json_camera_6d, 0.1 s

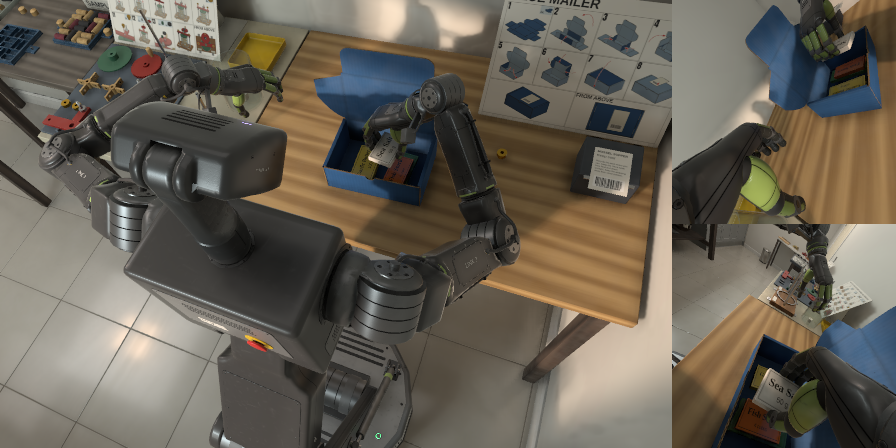R 112 -170 1065, 6 53 85, -86 -40 31, 49, tips 15 14 124, 20 78 126, 4 78 125, -13 79 121, -28 89 109. L -181 -292 1148, 22 27 94, -89 45 8, 76, tips 15 -1 124, 22 -92 125, 4 -93 125, -12 -93 122, -26 -91 109. Base. Camera 1866, -14 -48 -87
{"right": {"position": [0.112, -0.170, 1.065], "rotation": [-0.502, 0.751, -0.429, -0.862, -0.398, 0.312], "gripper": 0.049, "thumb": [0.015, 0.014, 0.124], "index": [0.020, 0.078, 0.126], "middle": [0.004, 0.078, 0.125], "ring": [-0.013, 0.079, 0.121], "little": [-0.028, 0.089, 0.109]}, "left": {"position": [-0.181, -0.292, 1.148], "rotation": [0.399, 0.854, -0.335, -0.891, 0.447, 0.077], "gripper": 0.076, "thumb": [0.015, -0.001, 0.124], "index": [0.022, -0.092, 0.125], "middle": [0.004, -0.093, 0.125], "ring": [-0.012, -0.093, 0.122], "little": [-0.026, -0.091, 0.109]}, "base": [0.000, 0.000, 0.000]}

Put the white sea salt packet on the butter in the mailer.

{"right": {"position": [0.073, -0.190, 1.088], "rotation": [-0.494, 0.759, -0.425, -0.867, -0.391, 0.309], "gripper": 0.035, "thumb": [0.015, 0.041, 0.118], "index": [0.020, 0.064, 0.123], "middle": [0.005, 0.070, 0.124], "ring": [-0.013, 0.076, 0.121], "little": [-0.028, 0.089, 0.110]}, "left": {"position": [-0.181, -0.291, 1.148], "rotation": [0.399, 0.854, -0.335, -0.892, 0.446, 0.076], "gripper": 0.076, "thumb": [0.015, -0.001, 0.124], "index": [0.022, -0.092, 0.125], "middle": [0.004, -0.093, 0.125], "ring": [-0.012, -0.093, 0.122], "little": [-0.027, -0.094, 0.107]}, "base": [0.000, 0.000, 0.000]}
